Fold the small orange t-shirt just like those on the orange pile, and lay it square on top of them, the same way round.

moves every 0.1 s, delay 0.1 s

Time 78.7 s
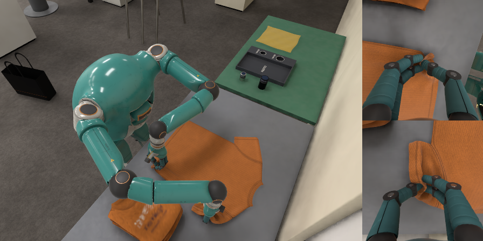C551 R527743323500600500549500587000t500493642i512506644m488507644e453679328 L471741378491599487416500554000t500505642i512493645m488496644e529683437

R503490504 L501498501495500503500
R504490506 L501497502494500504500
R505489508 L502497503493500505500
R507488510500501501500 L502496503493500505500
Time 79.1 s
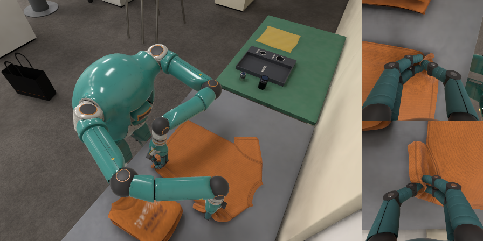C551 R528740325500600500549500587000t500493642i512506644m488507644e454678328 L472741378488597481416500554000t500505642i512493645m488496644e533684441

R508488512 L503496504493500505500
R508489513500501500500 L503495504492500505500
R509490512 L503496504492500505500
R509490513 L503496505491500506500
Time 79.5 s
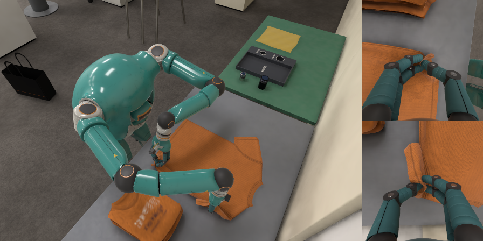C551 R532734330500600500550500587000t500493642i512506644m488507644e457676331 L473738380480593469416500554000t500505642i512493645m488496644e538687449

R509491513500501500500 L504497506491500506500
R509492514500501499500 L504497507490500506500
R509492514 L504497507490500507500
R509493515499500499500 L505498508490500507500
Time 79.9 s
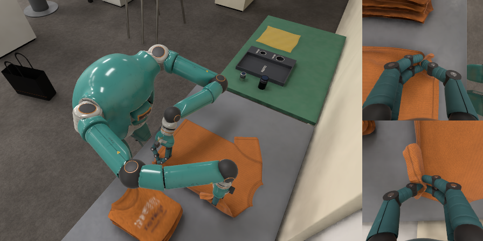C551 R536730336501600500551500586000t500493642i512506644m488507644e461674334 L474737382472585456416500554000t500505642i512493645m488496644e543692459

R509494514499501499500 L506499508490500507500
R509496514499501499500e506495507 L505499508490499507500
R509498514499501499500e508495508 L505500507490499506500
R509502514499501499500 L505501507490500506500
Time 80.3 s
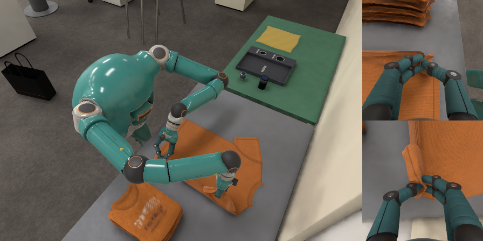C551 R540728342502600498552500586000t500493642i512506644m488507644e464672337 L476736385464575444416499553000t500505642i512493645m488495644e547699472

R509505513498500499500 L505502507490500506500
R508508512498500500500 L504503507491500506500
R508510513498501500500 L504504506491500506500
R507511511498501500500 L504504506491500506500
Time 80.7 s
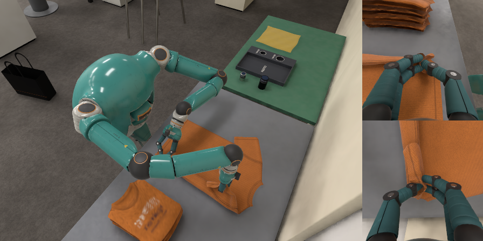C551 R544730348503600496552502585000t500493642i512506644m488507644e467673341 L478736388458563434416500554000t500505642i512493645m488495644e547706484

R507511511498500500500 L503504506491500506500
R506510510498500500500 L503503505492500506500
R506509509498501500500 L503503505492500505500
R505508508498501500500 L503503504492500505500
